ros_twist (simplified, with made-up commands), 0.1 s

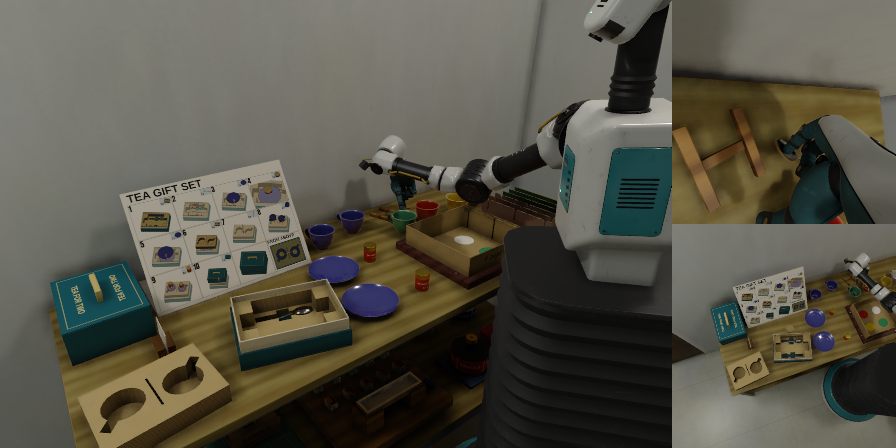R 443 -574 29, -28 29 -91, 1 -95 -31, 48, tips 15 3 124, 15 88 125, 6 44 75, -9 40 66, -22 39 60. Base. Camera 289 892 673, 23 -87 -43, -97 -25 -3

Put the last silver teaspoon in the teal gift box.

twist: {linear: {x: 0.032, y: -0.037, z: 0.003}, angular: {x: -0.01, y: -0.32, z: -0.04}}
gripper: {position: 0.051}
thumb: {thumb_x: 0.000, thumb_y: 0.000, thumb_z: 0.000}
index: {index_x: 0.000, index_y: 0.000, index_z: 0.000}
middle: {middle_x: 0.000, middle_y: 0.000, middle_z: 0.000}
ring: {ring_x: 0.000, ring_y: 0.000, ring_z: 0.000}
little: {little_x: 0.000, little_y: 0.000, little_z: 0.000}
cmd_vel: {linear: {x: 0.000, y: 0.000}, angular: {z: 0.00}}
